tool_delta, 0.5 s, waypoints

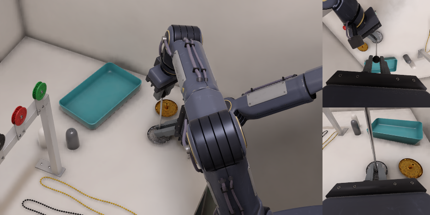R 44 1112 899, -80 57 18, 21 -1 98, 10. L 43 956 899, -17 97 19, -78 -1 -62, 20. Camera 1137, 3 75 66, 100 -4 0

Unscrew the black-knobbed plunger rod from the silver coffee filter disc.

R498500501500499501490 L501499500470501383480
